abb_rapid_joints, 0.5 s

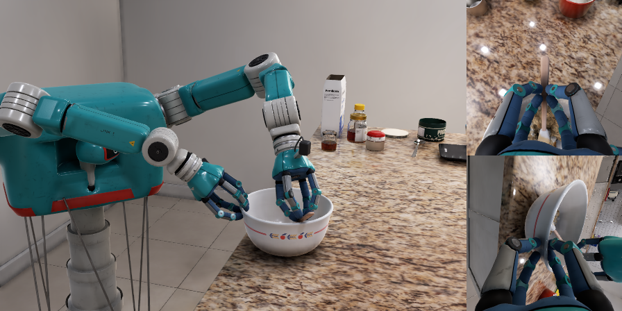R joints 116 9 -104 57 127 -22 44, 562 218 92, 36 69 -63, 83 7 55, 12, tips 0 -16 122, 10 0 123, 0 9 124, -18 0 123. L joints 109 58 -106 72 -77 45 -22, 690 284 115, 59 -13 -80, 39 -82 42, 11, tips 0 12 121, 12 0 122, 0 -12 122, -14 0 123. Torso joints 377. Camera 1475 -268 536, -85 43 -30, 45 89 0
T_ROB_R: MoveAbsJ [115.7,8.7,-104.4,57.5,127.1,-21.8,44.0], vmax, fine, tool0;
T_ROB_R: g_MoveTo 12.1;
T_ROB_R: Set_thumb [0.0,-16.5,122.4];
T_ROB_R: Set_index [10.0,0.0,122.9];
T_ROB_R: Set_middle [0.0,9.0,123.7];
T_ROB_R: Set_ring [-18.1,0.0,123.5];
T_ROB_L: MoveAbsJ [108.8,58.0,-105.7,72.4,-76.7,45.2,-21.7], vmax, fine, tool0;
T_ROB_L: g_MoveTo 11.0;
T_ROB_L: Set_thumb [0.0,12.0,121.1];
T_ROB_L: Set_index [12.2,0.0,122.1];
T_ROB_L: Set_middle [0.0,-12.4,122.3];
T_ROB_L: Set_ring [-13.5,0.0,122.7];
Set_torso [377.4];

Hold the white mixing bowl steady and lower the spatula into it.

T_ROB_R: MoveAbsJ [115.8,8.9,-104.5,57.9,127.0,-21.3,44.1], vmax, fine, tool0;
T_ROB_R: g_MoveTo 0.4;
T_ROB_R: Set_thumb [0.0,-15.4,122.1];
T_ROB_R: Set_index [4.8,0.0,120.8];
T_ROB_R: Set_middle [0.0,1.8,119.9];
T_ROB_R: Set_ring [-10.2,0.0,120.6];
T_ROB_L: g_MoveTo 0.0;
T_ROB_L: Set_thumb [0.0,5.0,117.1];
T_ROB_L: Set_index [-0.9,0.0,114.8];
T_ROB_L: Set_middle [0.0,1.1,114.8];
T_ROB_L: Set_ring [1.6,0.0,114.4];
